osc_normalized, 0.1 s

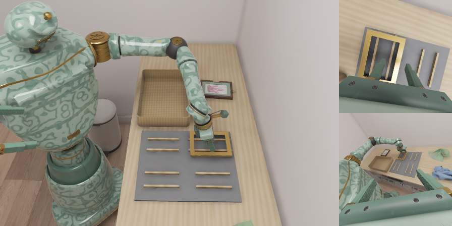R 389 -181 475, 12 85 -51, 97 -22 -13, 110. L 586 385 89, 23 23 -95, 71 -70 0, 53. Base. Camera 994 -254 1028, -50 48 -72, 70 72 0

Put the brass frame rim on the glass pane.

[0.000, 0.000, 0.000, 0.000, 0.000, 0.000, -1.00, 0.017, -0.012, -0.063, 0.005, -0.004, 0.001, 0.34, 0.000, 0.000, 0.000]
